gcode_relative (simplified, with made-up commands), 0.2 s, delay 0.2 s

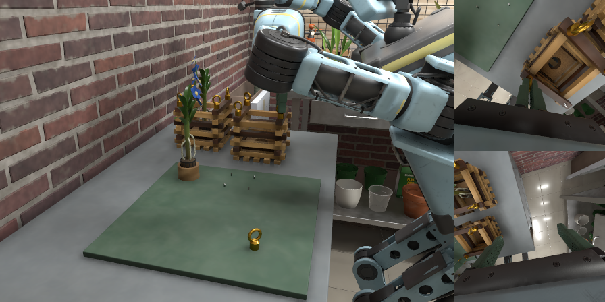R 533 -284 287, 0 0 -100, 0 -100 0, 110. L 407 52 163, 0 0 -100, 46 -89 0, 6. Base. Camera 253 1067 433, 27 -89 -36, -96 -29 0

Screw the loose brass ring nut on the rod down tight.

T2 G91 G1 X0.1 Y0.1 Z0.7 A0.0 B0.0 C-19.0 S39.5
